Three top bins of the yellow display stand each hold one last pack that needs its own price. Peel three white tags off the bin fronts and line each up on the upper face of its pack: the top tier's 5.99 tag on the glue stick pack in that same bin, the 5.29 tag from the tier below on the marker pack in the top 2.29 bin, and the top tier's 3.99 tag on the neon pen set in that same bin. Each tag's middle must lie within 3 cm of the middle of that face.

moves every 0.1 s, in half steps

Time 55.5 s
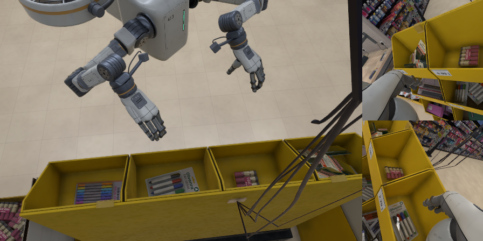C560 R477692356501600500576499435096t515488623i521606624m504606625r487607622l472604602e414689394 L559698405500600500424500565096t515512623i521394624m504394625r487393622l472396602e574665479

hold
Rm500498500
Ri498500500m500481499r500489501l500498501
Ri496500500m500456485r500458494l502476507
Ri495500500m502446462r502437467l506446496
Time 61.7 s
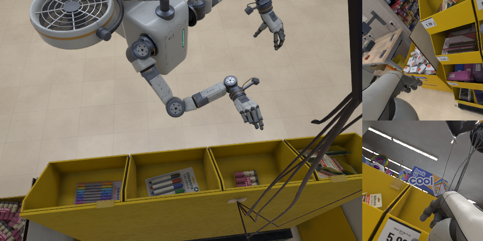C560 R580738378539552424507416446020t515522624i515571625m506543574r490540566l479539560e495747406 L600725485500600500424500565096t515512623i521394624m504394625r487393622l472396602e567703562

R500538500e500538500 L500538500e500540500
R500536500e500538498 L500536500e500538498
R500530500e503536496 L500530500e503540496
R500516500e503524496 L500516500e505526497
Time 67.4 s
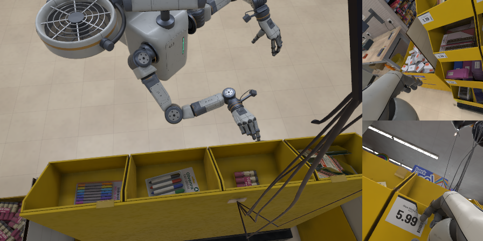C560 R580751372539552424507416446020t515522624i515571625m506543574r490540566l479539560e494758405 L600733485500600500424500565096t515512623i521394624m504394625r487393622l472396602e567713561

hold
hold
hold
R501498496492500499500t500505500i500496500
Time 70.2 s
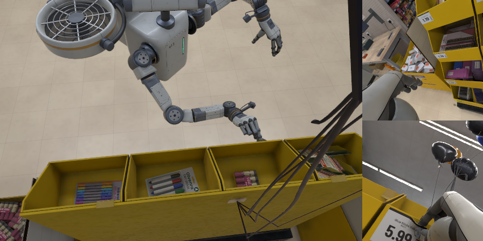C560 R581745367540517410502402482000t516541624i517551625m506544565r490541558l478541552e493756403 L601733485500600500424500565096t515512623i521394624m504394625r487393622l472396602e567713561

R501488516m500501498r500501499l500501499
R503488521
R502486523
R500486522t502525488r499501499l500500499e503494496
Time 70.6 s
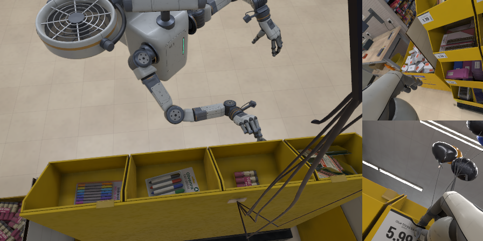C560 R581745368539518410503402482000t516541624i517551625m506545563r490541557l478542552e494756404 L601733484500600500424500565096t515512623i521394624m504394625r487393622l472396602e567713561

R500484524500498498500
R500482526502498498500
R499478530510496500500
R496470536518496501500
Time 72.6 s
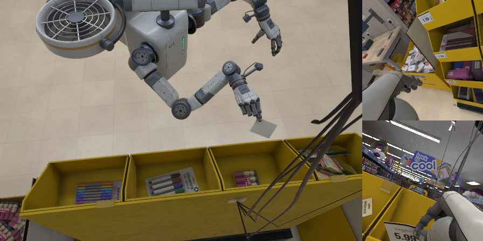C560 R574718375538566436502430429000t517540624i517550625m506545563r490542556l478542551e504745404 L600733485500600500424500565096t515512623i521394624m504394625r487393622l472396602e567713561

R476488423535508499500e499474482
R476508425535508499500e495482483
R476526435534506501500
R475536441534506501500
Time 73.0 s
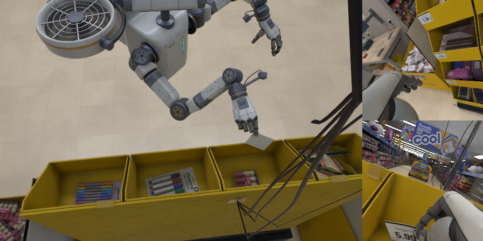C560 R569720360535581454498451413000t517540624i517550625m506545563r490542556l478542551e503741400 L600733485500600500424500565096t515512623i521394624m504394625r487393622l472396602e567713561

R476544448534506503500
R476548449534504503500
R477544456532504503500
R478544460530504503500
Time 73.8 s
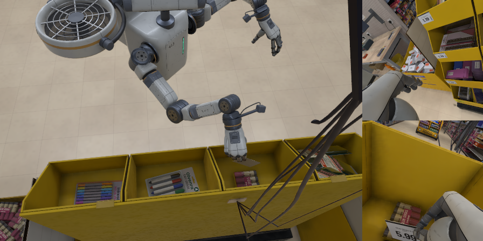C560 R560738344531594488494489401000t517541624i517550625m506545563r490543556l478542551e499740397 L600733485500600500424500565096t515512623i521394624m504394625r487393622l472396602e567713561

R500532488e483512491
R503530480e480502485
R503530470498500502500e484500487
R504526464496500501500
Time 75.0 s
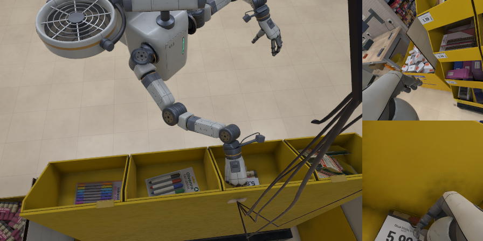C560 R562754323531593482494483402000t517541624i517550625m506545563r490543556l478542551e495739393 L600733485500600500424500565096t515512623i521394624m504394625r487393622l472396602e567713561

hold
hold
hold
R502504500
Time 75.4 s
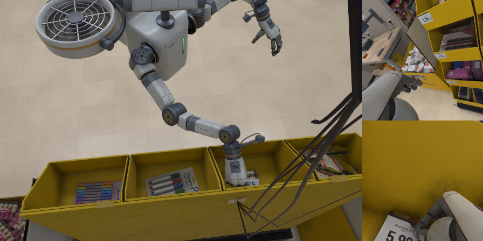C560 R562754323532593482494483402000t517541624i517550625m506545563r490543556l478542551e495739393 L600733485500600500424500565096t515512623i521394624m504394625r487393622l472396602e567713561

R504506501500498500500
R506508503
R506508503500496500500
R508508503
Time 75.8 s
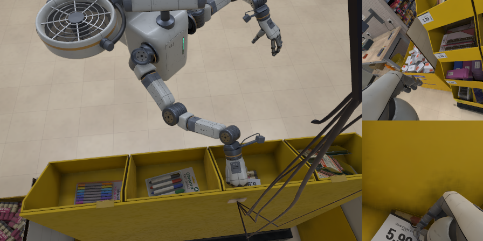C560 R563756323532593482496483402000t517541624i517550625m506545563r490543556l478542551e496739393 L600733485500600500424500565096t515512623i521394624m504394625r487393622l472396602e567713561

R506508501500496500500
R506510503
R502512500
R500500500
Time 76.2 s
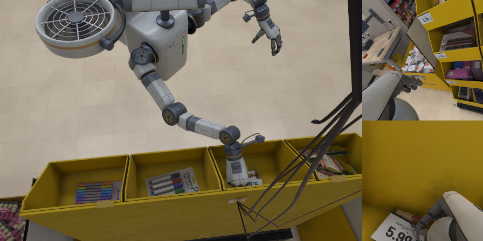C560 R564756323533593482498482402000t517541624i517550625m506545563r490543556l478542551e496740393 L600733485500600500424500565096t515512623i521394624m504394625r487393622l472396602e567713561

hold
hold
R500500500
hold
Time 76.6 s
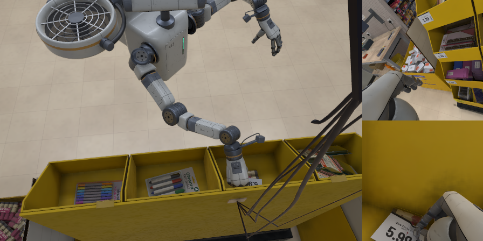C560 R564756323532593483498483402000t517541624i517551625m506545563r490543556l478542551e496739393 L600733485500600500424500565096t515512623i521394624m504394625r487393622l472396602e567713561

hold
R502502500t501519492i503484492
R502504502t500506498i501495498
R501504504t500499500i500501500
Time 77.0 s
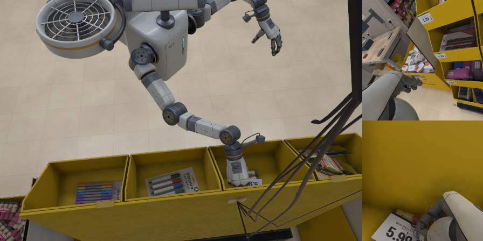C560 R564756323532593483498482402000t517541624i517551625m506545563r490543556l478542551e496739393 L600733485500600500424500565096t515512623i521394624m504394625r487393622l472396602e567713561

R501504506t500496500i499503500
R501504508t500494500i499506500m500500501r500500501
R501502506t499489500i498512500m500500502r500499502l500499501
R499500504t498493500i498513500m500499507r500498506l501498505
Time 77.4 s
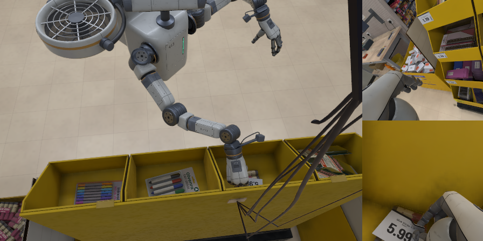C560 R564757325532593483498483402002t517534624i516558625m506545564r490542557l478541551e496741394 L600733485500600500424500565096t515512623i521394624m504394625r487393622l472396602e567713561

Ri499511499m500499504r500499504l501499504
Ri499507500m500498505r500499506l501499506
Rt499500500i500504500m500500506r500499506l501499505
Rt499506499i501493499m500500504r500499503l500499503
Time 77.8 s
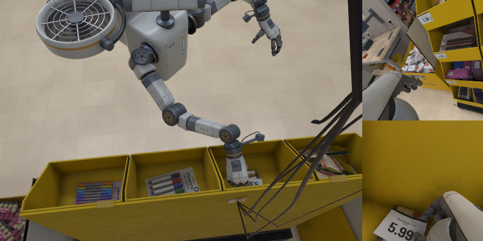C560 R564757325532593483498483402008t516532624i515568625m507543570r490541563l479539557e495741394 L600733485500600500424500565096t515512623i521394624m504394625r487393622l472396602e567713561

R500502498t500516496i503482496m500501499r500500498l500501499
R500506498t501520493i503478494m500500497l501500497
R500508500m500500497r500500497l501501497
R500510502t499485504i498510504m500500502r500500502l500500502
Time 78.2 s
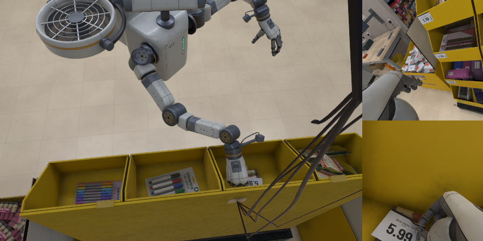C560 R564758325532593483498483402000t516544621i517555622m507543570r490540562l479539556e495741394 L600733485500600500424500565096t515512623i521394624m504394625r487393622l472396602e567713561

Rt499482504i498512504r500501503
Rt499482504i498513504l500500502
R500500500t500495501i499507501m500500502r500500502l500500501
R500502500
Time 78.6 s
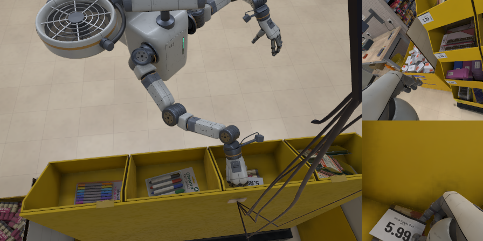C560 R564758325532593483498483402010t516530624i515566627m507543573r490541565l479540559e495742394 L600733485500600500424500565096t515512623i521394624m504394625r487393622l472396602e567713561

R500506500t499498500
R500508500i500501500
R500512498
R500516498i500498500
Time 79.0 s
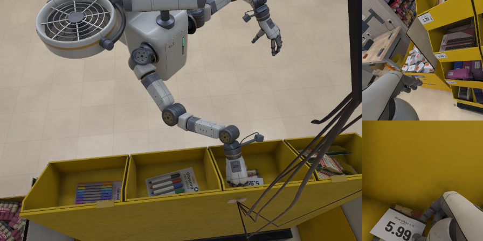C560 R564759325533593482498482402010t516530624i515568626m507543574r490540566l478539559e495742394 L600733485500600500424500565096t515512623i521394624m504394625r487393622l472396602e567713561

R500502500i500498499
Ri500497499
Rt498497501i500497499
Ri500498500
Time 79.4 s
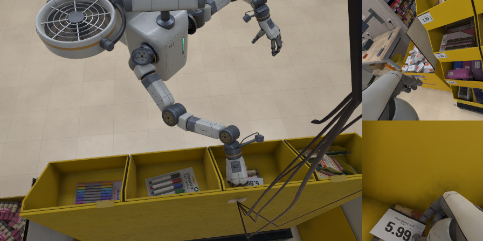C560 R564758325532593483498483402009t515530624i515565625m507543574r490540566l478539559e495742394 L600733485500600500424500565096t515512623i521394624m504394625r487393622l472396602e567713561

Ri500498500
hold
Rt498487501i499509500
R500504500t498485501i499511500
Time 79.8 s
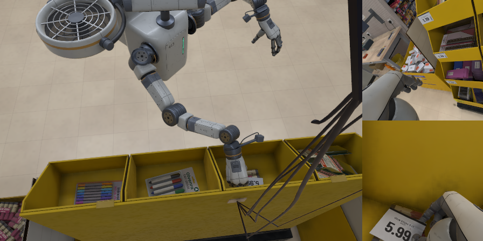C560 R564758325532593483498482402010t515530624i515565626m507543574r490540566l478539559e495742394 L600733485500600500424500565096t515512623i521394624m504394625r487393622l472396602e567713561

R500506498t498484500i500510499
R501510496t499487500i501502500
R501510494
R501510494
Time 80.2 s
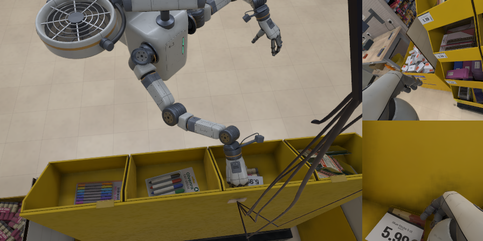C560 R564758324533593483497482402024t515519624i515574625m507543574r490540566l478539559e495741394 L600733485500600500424500565096t515512623i521394624m504394625r487393622l472396602e567713561

R501510496i500499500
R501508496
R501506494
R501498496t498496501
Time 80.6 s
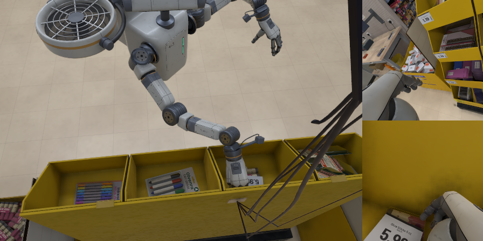C560 R564758323532593483498483402028t515516624i515573626m507543574r490540566l478539559e496740394 L600733485500600500424500565096t515512623i521394624m504394625r487393622l472396602e567713561

R500490498t498498500
R500478500t499501500
R500474502t501505500
R500484502t501506500
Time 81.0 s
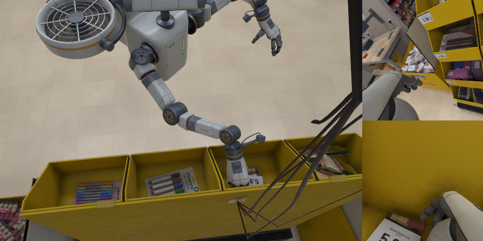C560 R564754323532593483498483402028t514516625i515573626m507543574r490540566l478539559e496738393 L600733485500600500424500565096t515512623i521394624m504394625r487393622l472396602e567713561

hold
hold
hold
R503480519494500499500t500503500i500497500
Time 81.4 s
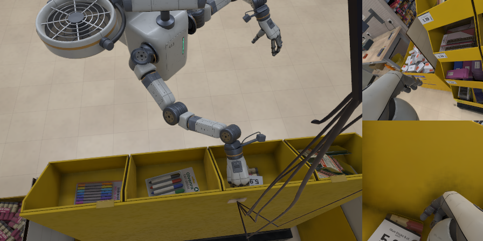C560 R564753324532593482498482402023t515520625i515573626m507543574r490540566l478539559e496738393 L600733485500600500424500565096t515512623i521394624m504394625r487393622l472396602e567713561

R506462537490498500500t501507499i501493499m500500499r500500499l501500499
R508450554486498500500t500504499i500497499m499500500r500500499l501500500
R510442564484498499500t500499500i499501500r500499500
R511436573482496499500m500500501r500500501
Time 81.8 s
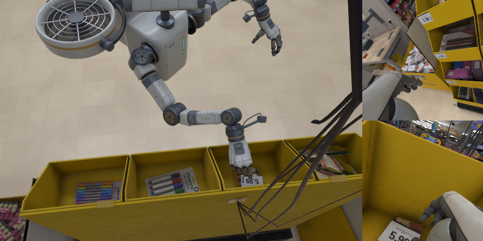C560 R566741336533590472499471404018t515523624i515570625m506543574r490540566l479539559e496742395 L600733485500600500424500565096t515512623i521394624m504394625r487393622l472396602e567713561

R512434579480496501500l500500501e500498500
R511442585480498501500i500501500e502494498
R512452591478496500500e509502508
R515476598476496500500e511518520
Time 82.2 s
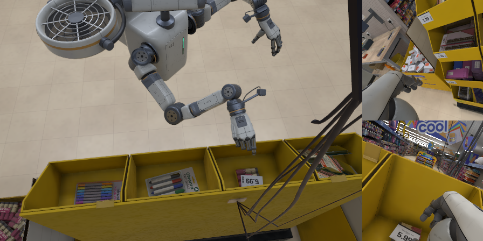C560 R568730354534584458502455411020t515522624i515571625m506543574r490540566l479539560e497743396 L600733485500600500424500565096t515512623i521394624m504394625r487393622l472396602e567713561

R514502602474496500500e508530526
R515532598474496500500e499542528
R514554587474496500500e493546529
R513568581476496500500e489548531
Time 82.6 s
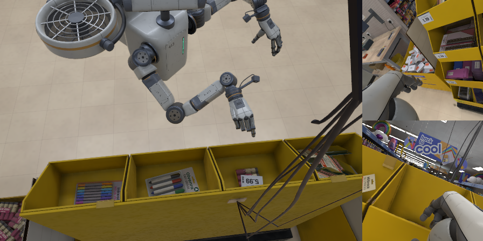C560 R571737374536574443504438422020t515522624i515571625m506543574r490540566l479539560e497751402 L600733485500600500424500565096t515512623i521394624m504394625r487393622l472396602e567713561

R512576575478496500500e488548535
R513582569478498500500e489550541
R514584565478498498500
R512582563480496499500
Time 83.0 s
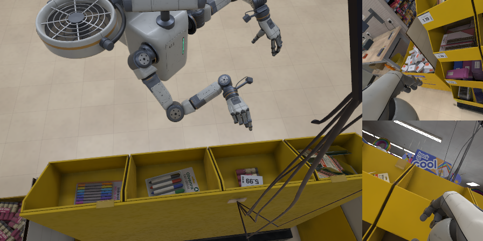C560 R574754389537563432505425434020t515522624i515571625m506543574r490540566l479539560e495761410 L600733485500600500424500565096t515512623i521394624m504394625r487393622l472396602e567713561

R511578558482496501500
R510572550484498501500
R509562542486498500500
R507548534488498500500
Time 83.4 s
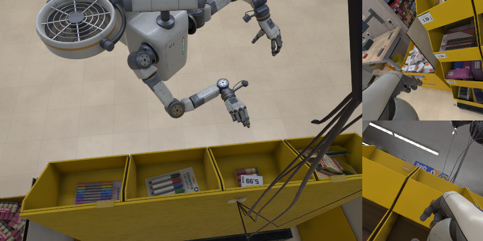C560 R576769399538554425506417444020t515522624i515571625m506543574r490540566l479539560e494767419 L600733485500600500424500565096t515512623i521394624m504394625r487393622l472396602e567713561

R504536525492498501500
R502518512496498499500
hold
hold
hold
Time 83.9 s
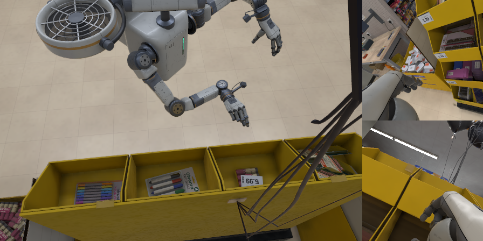C560 R577772401539551424506416446020t515522624i515571625m506543574r490540566l479539560e495768422 L600733485500600500424500565096t515512623i521394624m504394625r487393622l472396602e567713561

R500502500 L500504500
R500512500e505506497 L500512500e500510500
R500526500e505520497 L500524500e500524500
R500536500e502534500 L500536500e500536500
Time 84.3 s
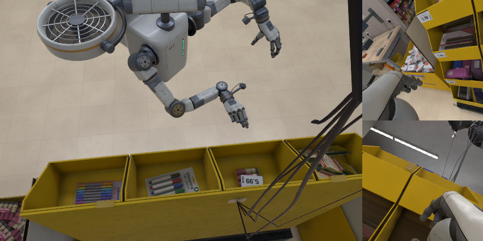C560 R577776401539552424506416446020t515522624i515571625m506543574r490540566l479539560e495770421 L600737485500600500424500565096t515512623i521394624m504394625r487393622l472396602e567715561

R500544500e500542502 L500546500e498540502
R500550500e499542504 L500550500e497542504
R500546500e500540502 L500544500e498540502
R500538500e502540500 L500538500e500540500
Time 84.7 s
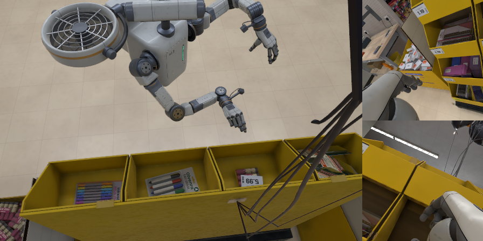C560 R577787401539551424506416446020t515522624i515571625m506543574r490540566l479539560e495779422 L600748485500600500424500565096t515512623i521394624m504394625r487393622l472396602e567724562

R500540500e502540500 L500538500e500540500
R500538500e502540500 L500538500e500540500
R500538500e502540500 L500540500e500540500
R500538500e502540500 L500540500e500540500
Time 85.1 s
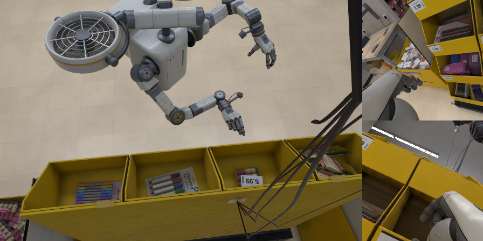C560 R577795401539552424506416446020t515522624i515571625m506543574r490540566l479539560e495788422 L600756485500600500424500565096t515512623i521394624m504394625r487393622l472396602e567733562

R500540500e500540500 L500540500e500540500
R500542500e500542502 L500542500e500542500
R500542500e500542502 L500542500e500542500
R500540500e502540500 L500538500e500540500
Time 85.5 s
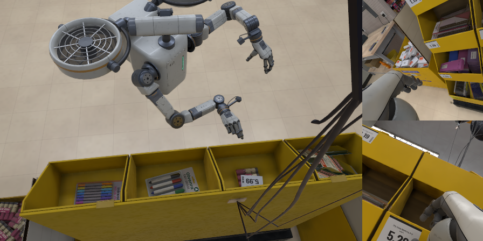C560 R577803401539552424506416446020t515522624i515571625m506543574r490540566l479539560e495797422 L600764485500600500424500565096t515512623i521394624m504394625r487393622l472396602e567742562

R500538500e502538500 L500538500e500540500
R500536500e502538498 L500536500e500538498
R500530500e503538496 L500530500e503538496
R500518500e503528496 L500516500e505528497
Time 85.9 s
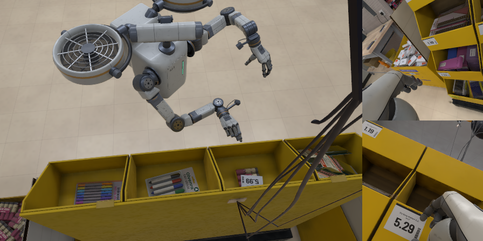C560 R577812401539552424506416446020t515522624i515571625m506543574r490540566l479539560e495805421 L600772485500600500424500565096t515512623i521394624m504394625r487393622l472396602e567751561

hold
hold
hold
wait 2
R500500498
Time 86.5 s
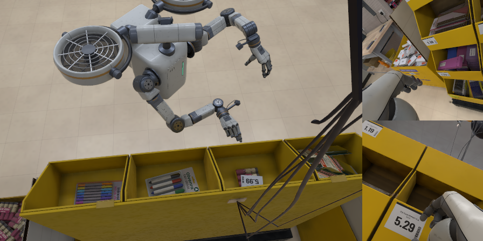C560 R577812401539552424506416446020t515522624i515571625m506543574r490540566l479539560e495807421 L600773485500600500424500565096t515512623i521394624m504394625r487393622l472396602e567752561

R501498496
R501494492
R499494492
R499496492
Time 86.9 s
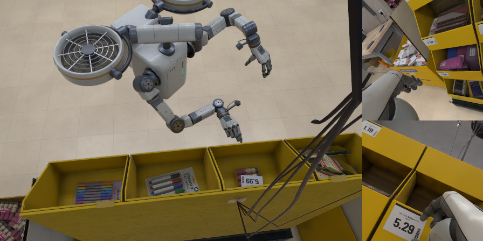C560 R577811400539552424506416446020t515522624i515571625m506543574r490540566l479539560e495807420 L600773485500600500424500565096t515512623i521394624m504394625r487393622l472396602e567752561

R499496492
R501494492
R501494492
R501496492
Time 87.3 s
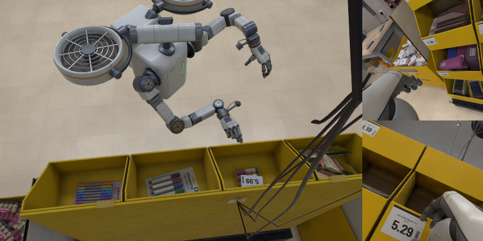C560 R577810398539551424506416446020t515522624i515571625m506543574r490540566l479539560e495806419 L600773485500600500424500565096t515512623i521394624m504394625r487393622l472396602e567752561

R499496492
R499496492
R499498492
R499500492
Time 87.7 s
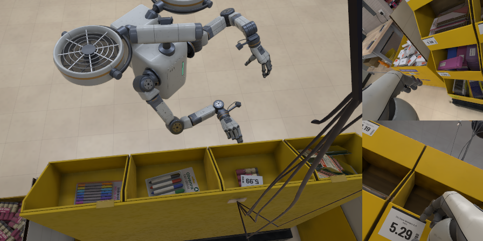C560 R577809396539552424506416446020t515522624i515571625m506543574r490540566l479539560e494806418 L600773485500600500424500565096t515512623i521394624m504394625r487393622l472396602e567752561

R501500492
R502500490
R502502490
R500502490
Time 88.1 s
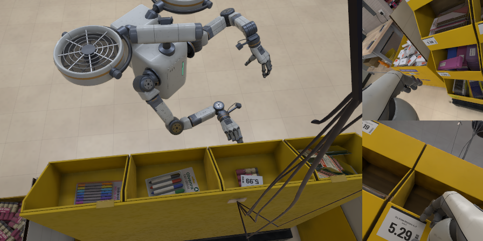C560 R577809394539552424506416446020t515522624i515571625m506543574r490540566l479539560e494806417 L600773485500600500424500565096t515512623i521394624m504394625r487393622l472396602e567752561

R499500492
R501498492
R500500502
hold
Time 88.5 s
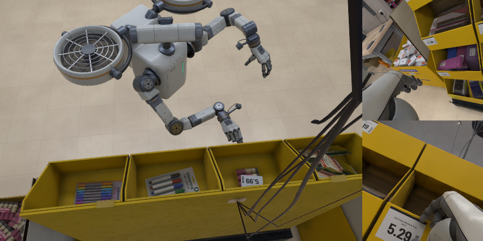C560 R577809394539551424506416446020t515522624i515570625m506543574r490540566l479539560e494806417 L600773485500600500424500565096t515512623i521394624m504394625r487393622l472396602e567752561

hold
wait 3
R501502496
R501502494
R501504494
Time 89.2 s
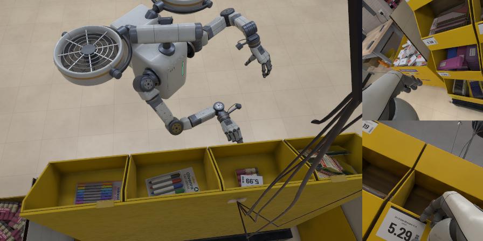C560 R577809394539551424506416446020t515522624i515570625m506543574r490540566l479539560e494806417 L600773485500600500424500565096t515512623i521394624m504394625r487393622l472396602e567752561

R501508496
R501512496
R501512496i500501501
R500512498
